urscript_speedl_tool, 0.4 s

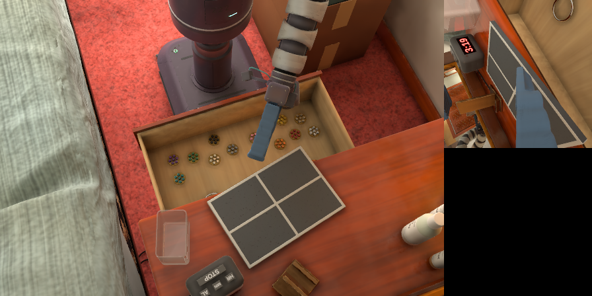R 98 1119 455, -28 57 -77, 18 82 54, 100. Camera 1364, 0 92 38, 100 0 0

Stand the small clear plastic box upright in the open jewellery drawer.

speedl(in_tool([0.047, -0.115, 0.061, -0.26, 0.09, 0.64]), a=5)
rq_move(34)
